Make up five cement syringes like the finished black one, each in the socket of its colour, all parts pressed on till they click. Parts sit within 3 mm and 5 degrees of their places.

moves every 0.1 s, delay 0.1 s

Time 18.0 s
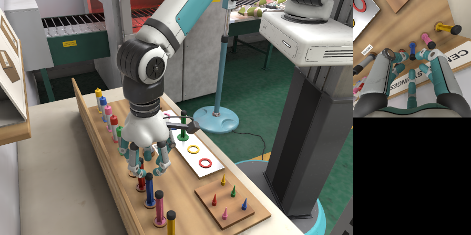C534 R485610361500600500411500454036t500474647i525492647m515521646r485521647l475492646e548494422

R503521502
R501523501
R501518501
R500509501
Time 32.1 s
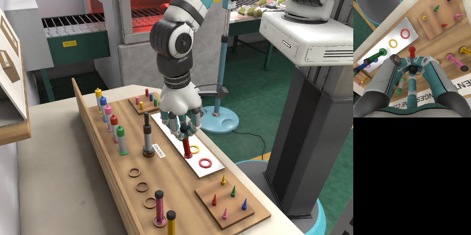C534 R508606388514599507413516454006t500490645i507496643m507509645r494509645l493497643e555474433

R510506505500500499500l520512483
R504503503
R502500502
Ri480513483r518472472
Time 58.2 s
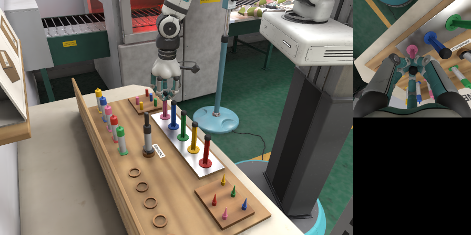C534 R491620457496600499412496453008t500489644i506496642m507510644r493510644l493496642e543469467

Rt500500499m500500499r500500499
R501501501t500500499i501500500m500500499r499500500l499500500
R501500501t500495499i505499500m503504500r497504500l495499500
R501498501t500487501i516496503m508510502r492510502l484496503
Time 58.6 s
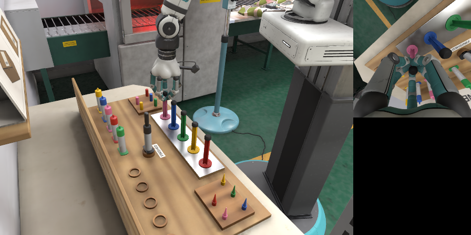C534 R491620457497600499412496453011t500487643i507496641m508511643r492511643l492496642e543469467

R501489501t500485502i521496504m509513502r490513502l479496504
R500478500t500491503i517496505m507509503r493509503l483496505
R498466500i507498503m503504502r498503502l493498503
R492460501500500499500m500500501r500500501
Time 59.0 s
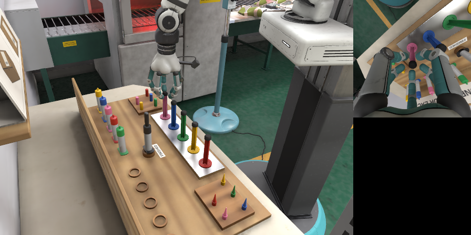C534 R491614457497600499412497453039t500473646i526492646m516522646r484522646l474492646e545466468

R475468501l502500500
R457483501500500499500
R448496501l501500500
R446501501501500499500
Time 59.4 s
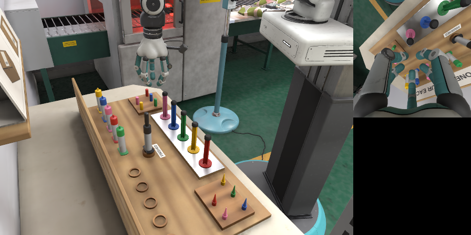C534 R478603457498600499412498453038t500473646i526491647m516522646r484522647l474491646e548464469

R447503501
R448505501500500500500
R449507501500500500500
R449509500500500500500
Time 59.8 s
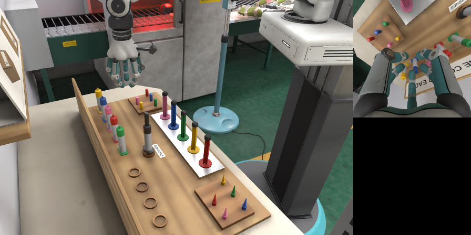C534 R455605457500600500412500453038t500473646i526491647m516522646r484522647l474491647e536477469

R455510500500500500500
R463510500
R476508501
R487506501
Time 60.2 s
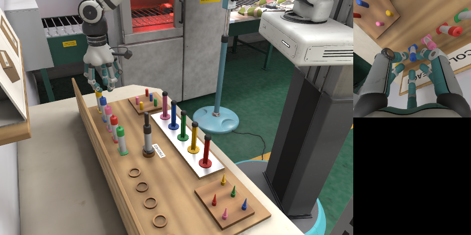C534 R437610457501600500412501453038t500473646i526491647m516522646r484522647l474491647e525495468

R496503501
hold
hold
hold
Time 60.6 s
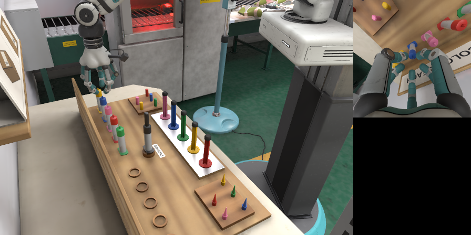C534 R435611457500600500412500453038t500473646i526491647m516522646r484522647l474491647e523500468

hold
R500507501
R500516500
R501524500500501500500
R501525500
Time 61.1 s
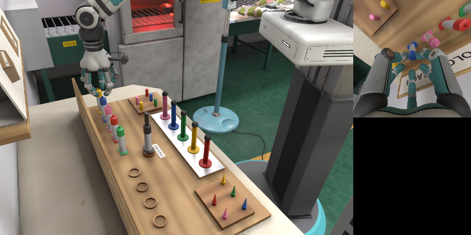C534 R434615457500600500412500453038t500473646i526491647m516522646r484522647l474491647e523502468

R501519501
R501510501
R501503501
hold
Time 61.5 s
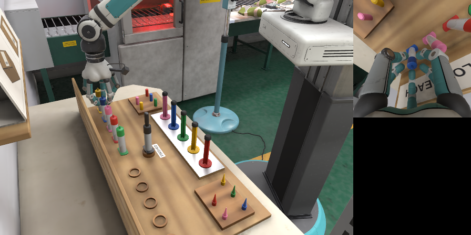C534 R434623457500600500411500453038t500473646i526491647m516522646r484522647l474491647e521507468

hold
hold
Rt500503500i497501500m498498500r502497500l503501500
R501500501t500506500i494502500m496495500r504495500l507502500
Rt500509500i491503500m494492500r506492500
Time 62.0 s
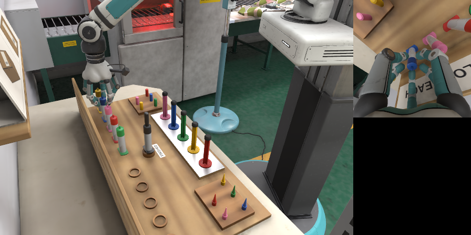C534 R434624457500600500411500454035t500475646i525492647m515521647r485521647l476492647e521508468

R501500501t500504500i495502500m497496500r503496500l505502500
Rt500504500i495502500m497496500r503496500l505502500
R501500501t500503499i495502498m497496498r503496498l505502498
Rt500511494i484505491m490486491r510486491l516505491
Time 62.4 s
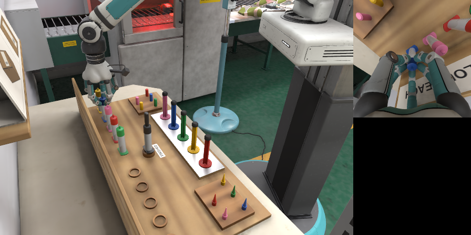C534 R434624457500600500411500454022t500481646i518494647m511515647r489515647l482494647e521508468

R501499501t500518488i475508482m484478482r516478482l525508482
R501493501t500519488i474508482m484478481r516478481l526509481
R501485501i475508482
R501474501t500520488i474508481m484477480r517477480l527508481
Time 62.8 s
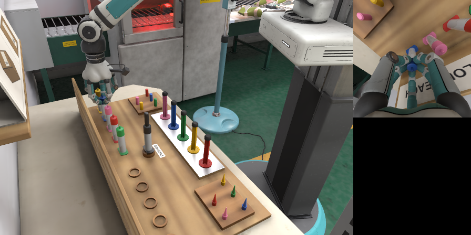C534 R434623457500600500411500454017t500483645i516495645m509513645r490513645l484495645e521508468

R504466500t500520487l527508480
R517462496i473508480
R532464492
R543468489
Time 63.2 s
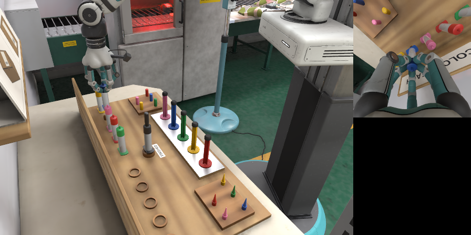C534 R439609455500600500411500454017t500483645i516495645m509513645r491513645l485495645e525496468

R547474487
R548478487
R549480486
R550481486
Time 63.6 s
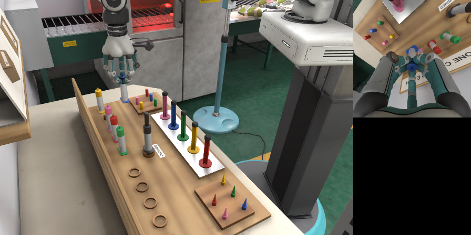C534 R458598449499600500411499453017t500483645i516495645m509513645r491513645l485495645e537476466

R550482486
R550483487500501499500
R549485487
R544489489
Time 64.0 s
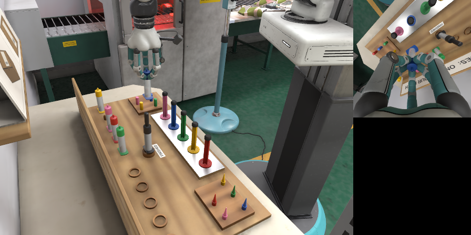C534 R480591443500600500411500454017t500483645i516495645m509513645r491513645l485495645e551461464

R535493491i473507481
R524498494
R514501497
R507501499
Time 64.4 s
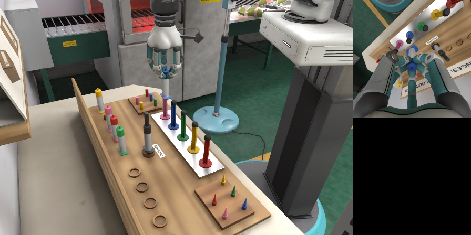C534 R493589439500600500411500454017t500483645i516495645m509513645r491513645l485495645e561455463

hold
hold
hold
R507501504500499500500
R514502507500498500500
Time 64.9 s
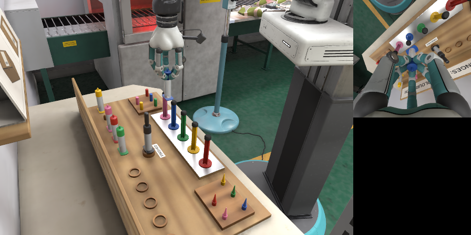C534 R494589439500600500411500454017t500483645i516495645m509513645r491513645l485495645e562454463

R514504508
R510506506
R506508504
R502508502
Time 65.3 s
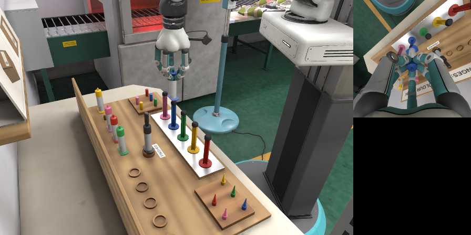C534 R499592441500600500412500453017t500483645i516495645m509513645r491513645l485495645e563453464

R501508501
R501509501
R501518501
R501528501
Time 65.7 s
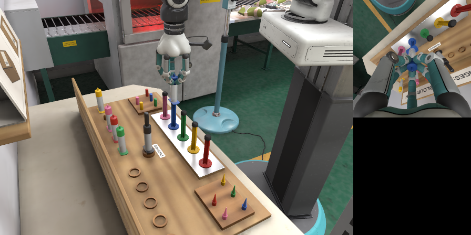C534 R499596442500600500412500453017t500483645i516495645m509513645r491513645l485495645e561455463

R501534501
R501536501
R502534501t500521486i473506480m484477480l527507481
R503534502t500520487i473509480m483477480r517477480l527509480
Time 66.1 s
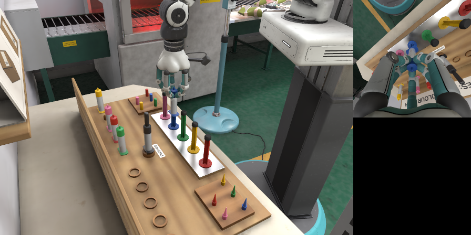C534 R499608441500600500412500453016t500484645i516495645m509513645r491513645l485495645e553461460

R503530502
R503524502
R503516502
hold
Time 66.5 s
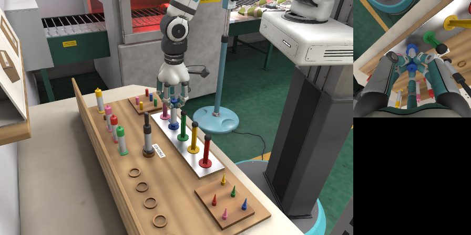C534 R499617441500600500412500453016t500484645i516496644m509513645r491513645l485495644e547467458

hold
R502509501t500510495i485504492m491487492r509487492l515505492
R502504501t500500501i499500500m500499500r500499500l501500500
R501502501t500499500i501500500m501500500r500500499l500499500
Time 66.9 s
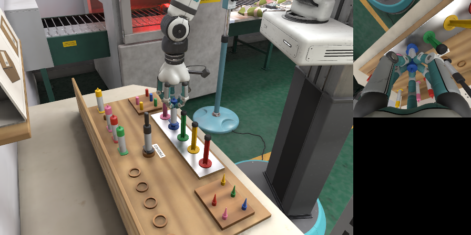C534 R499617441499600500412500453017t500484645i516496644m509513645r491513645l485495645e547467458

R501501502r500500499
Rt500500499m500500499r500500499l500500499
R501499501t500499499i500500499m500501499r500501500l499500499
R501490501t500495500i504499500m502504500r497504501l495499500
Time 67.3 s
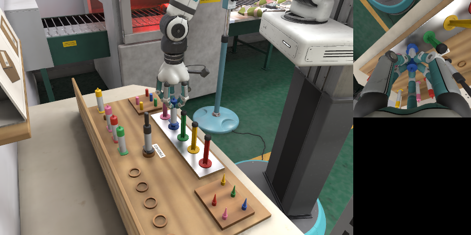C534 R499617442500600500412500453020t500481645i518495645m511514645r489514645l483494645e547466459

R501479501t500492501i507497501m505507501r495507501l492498501
R498465501i508497501r495507501
R492459501i505498501m503504501r497504501l495499501
R474469501t500499501i502499501l498499501
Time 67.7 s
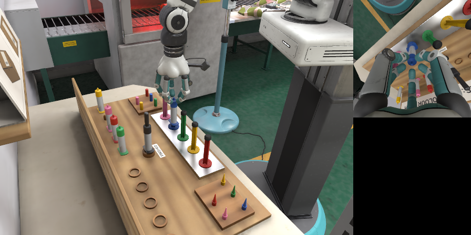C534 R498609441500600500412500453034t500474646i523493645m514520645r486520646l477492645e552462460

R457486502m501501501
R447499502
R446504502
R448506501
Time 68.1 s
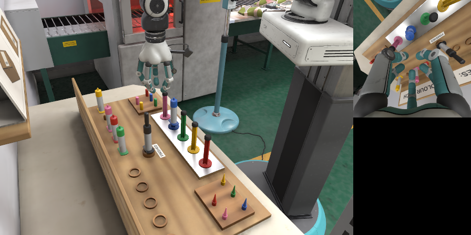C534 R482601442501600500412501453038t500473647i526492646m516522646r484522646l474492646e549464462

R449507501
R449509501
R450512502
R455513502
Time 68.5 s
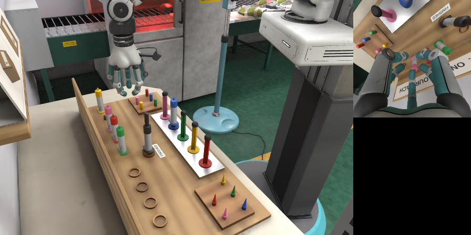C534 R459605442501600500412501453038t500473647i526492646m516522647r484522646l474492646e536478461

R464512501
R477510501
R488507501500501501500
R496503501
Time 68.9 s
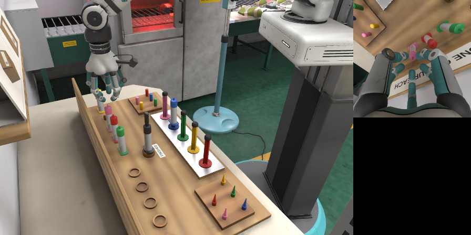C534 R443610442501600500412501453038t500473647i526492646m516522647r484522646l474492646e527493461

hold
hold
hold
hold
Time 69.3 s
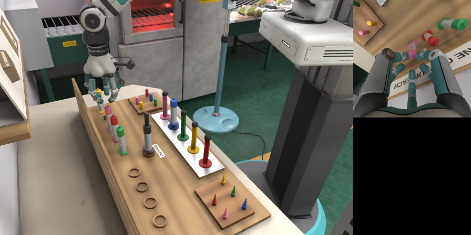C534 R442611442500600500412501453038t500473647i526492646m516522647r484522646l474491646e527495461

R500507501
R500516500
R501524500499500500500
R501525500
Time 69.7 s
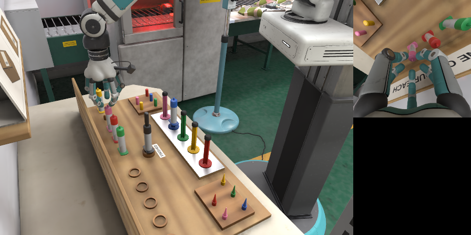C534 R442616442500600500412501453038t500473647i526492646m516522647r484522646l474492646e526497461

R501519501
R501510501
R501503501
hold
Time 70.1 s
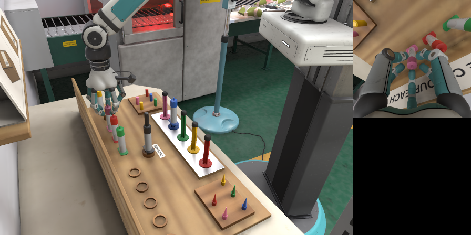C534 R442624442501600500412500453038t500473647i526492646m516522647r484522646l474491646e524502460

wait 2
R501499501t500504500i497501500m498497500r502498500l503501500
R501500501t500505500i494502500m496494500r504495500l506502500
Rt500505500i491503500m496494500r505492500l509503500
R501500501t500505500i495501500r503496500l505502500
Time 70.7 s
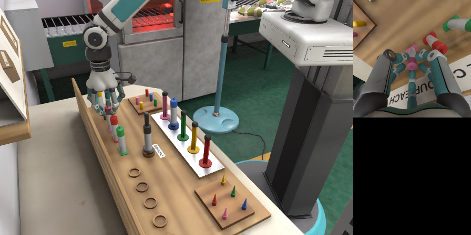C534 R442624442500600500412500453031t500477647i522493647m514519647r486519646l478493647e524503460

Rt500505500i495501500m497496500r503496500l505502500
Rt500504499i495501498m496495498r503496498l504502498
R501499501t500511495i485505492m490487492r509487492l515505492
Rt500518489i475508483m485479483r515479483l524508483
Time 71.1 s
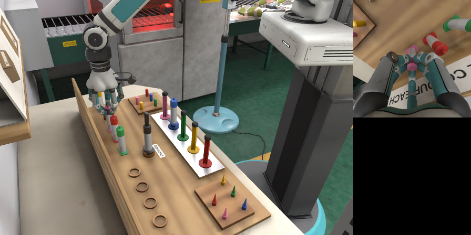C534 R442624442500600500412500453020t500482647i517494647m510514647r490514646l483495646e524503460

R501494501t500518488i475508482m485479483l525507483
R501486501t500516490i477507485m487482486r513482486l523507485
R501475501m487482486l522506485
R504467502t500518489i475507483m486480483r515480483l525507483
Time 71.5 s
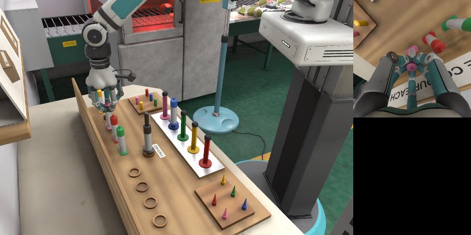C534 R442621442500600500412500453017t500483646i516495645m509513645r490513645l484495645e524501461

R514462505t500518488i474508482m485479482r515479482l526507482
R525461508
R535465511t500519488i474508481l527507481
R541470513500500500500t500520487i473508480m484478481r516478481l528507480
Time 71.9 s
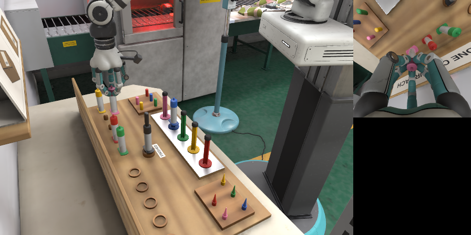C534 R449605444500600500412500453017t500483645i516495645m509513645r491513645l484495645e530487462

R544474514i472508480
R544475514
R545478514r516477481
R545480514
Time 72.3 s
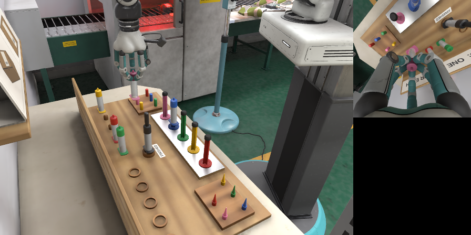C534 R467594449499600499411499453016t500483645i515495645m509513645r491513645l484495645e543468466

R540485513
R533490510
R522496507
R514500505
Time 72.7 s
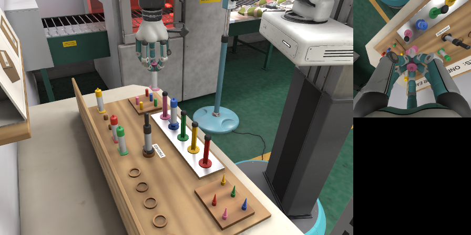C534 R483589454499600499412499453016t500483645i516495645m509513645r490513645l484495645e556457469

hold
R502500501
hold
hold
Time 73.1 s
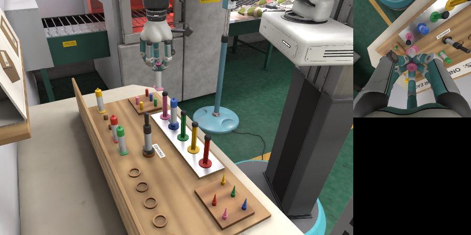C534 R485589454500600500412500453016t500483645i516495645m509513645r490513645l484495645e558456469

hold
R507501504500500499500
R513504507501501498500
R514506508i472507479m485477481l529507479
R510506506
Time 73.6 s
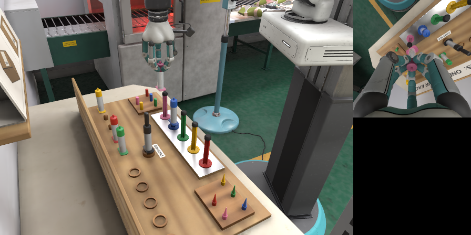C534 R488590456502600500411502454016t500483645i516495645m509513645r490513645l484495645e558456470

R506507504
R503507502
R501508501
R501510501
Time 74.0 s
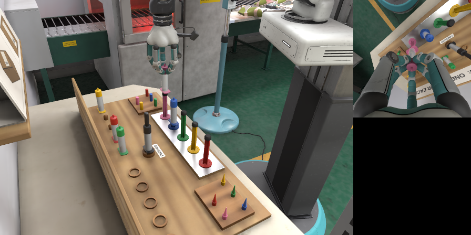C534 R491594457502600501411502454016t500483645i515495645m509512645r491512645l484495645e558456470

R501518501
R501528501
R501535501
R501536501
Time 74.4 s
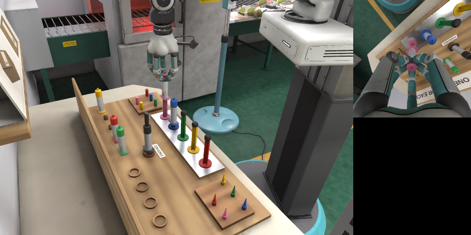C534 R491602457502600501411502454016t500483645i515495645m509512645r491512645l484495645e552460469

R501533501
R502533501i472509480m483477480r517477480l528509480
R503528501
R504522502
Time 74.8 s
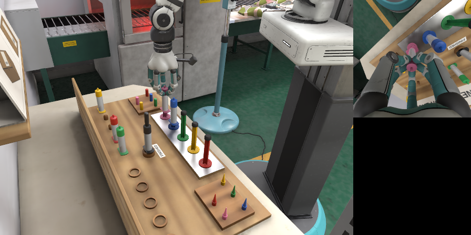C534 R490615457502600501411502454016t500483645i515495645m509512645r491513645l484495645e544467467

R504517502
hold
hold
R503510501t500515491i479507486m487482486r513482486l522506486
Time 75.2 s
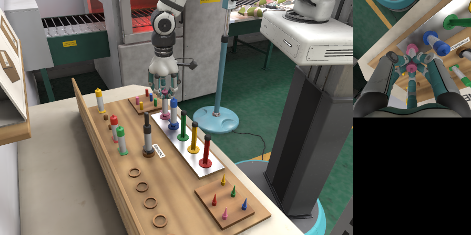C534 R490617457501600501411501454016t500483645i515495645m509512644r491513644l484496645e543469467

R502504501t500505497i492503496m495494496r505493496l508502496
R501503502t500499500i499500500m500499500r500499500l501500500
R501502502i500500499m500501500r500501500l500501500
R502501501i500500499l499500500
